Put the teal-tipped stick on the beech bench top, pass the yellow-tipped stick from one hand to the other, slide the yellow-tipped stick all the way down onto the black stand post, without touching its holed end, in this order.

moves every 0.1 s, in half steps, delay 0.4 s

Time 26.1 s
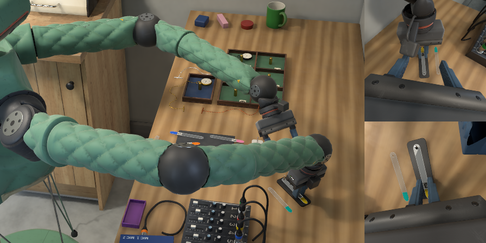C539 R587837582490598516586500551012e496734504 L579809594533566432406518471069e465769716

L489478520
R497494499 L487476524
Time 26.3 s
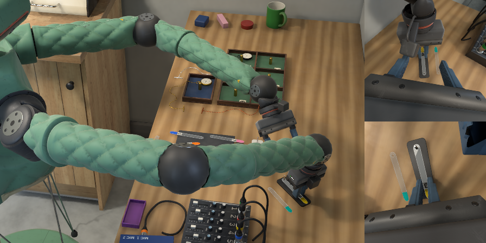C539 R588837582492599514586500551012e496732505 L579809594533566432406518471069e465768717

R496484500 L484472527
R496470500500500500504 L483466530
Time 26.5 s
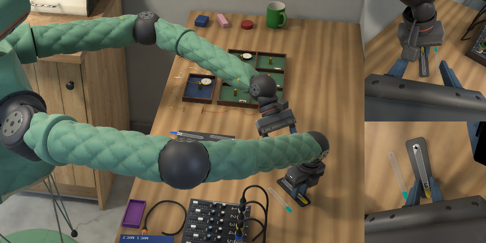C539 R587837582494599511586499551022e496731506 L578807595533566432406518471069e464767718

R497444499502500499500 L483466530
R499422498504500500509 L484470527
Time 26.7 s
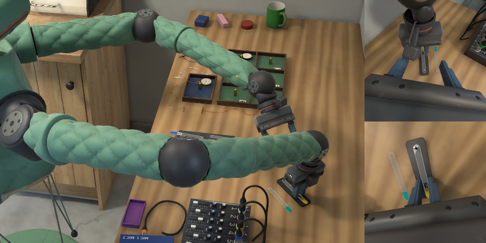C539 R588837582494599510586500550024e496731506 L577805598533566432406518471069e464765721

R501414493506500504500 L486476522
R502418490507500506503 L490482518
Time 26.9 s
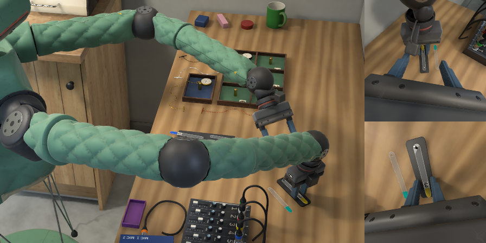C539 R587835582494599510586500550028e495730505 L576803600534566432406518471069e463763725

R502438495506500504500 L493488510
R501458497503500503500 L494490507
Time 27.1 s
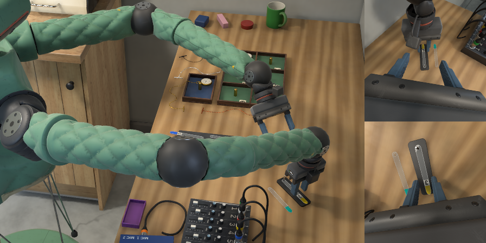C539 R588829581494599511586499550037e493729503 L574800603534566432406518471069e461762728

R497480499
hold
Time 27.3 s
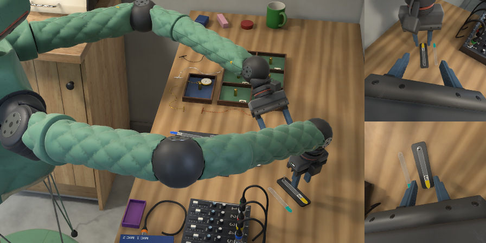C539 R588820580492599514586500550040e492728502 L573798606534566432406518471069e461761730

hold
hold
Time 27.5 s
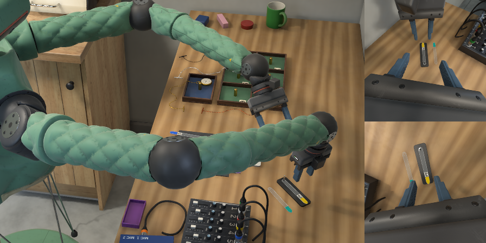C539 R589815580491598516586500550040e491727501 L573797606534566432406518471069e461760730

hold
hold
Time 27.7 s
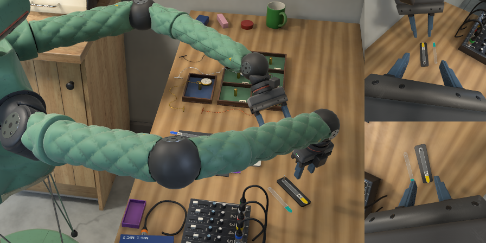C539 R589813580490598516586500550040e491727501 L573797607533566432406518471069e460760730

hold
hold
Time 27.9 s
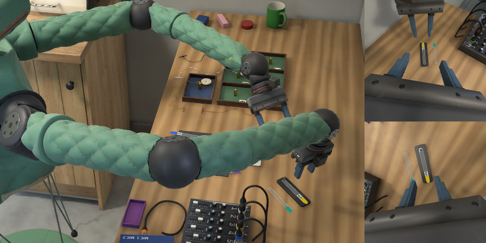C539 R589813580490598516586500550040e491727501 L573797607533566432406518471069e460760730

hold
hold
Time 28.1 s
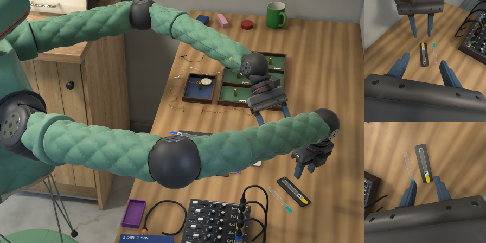C539 R589813580490598516586500550040e491727501 L573797607533566432406518471069e460760730

hold
hold
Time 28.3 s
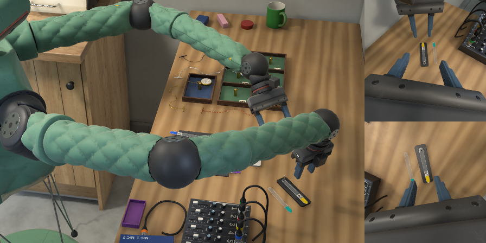C539 R589813580490598516586500550040e491727501 L573797607533566432406518471069e460760730

hold
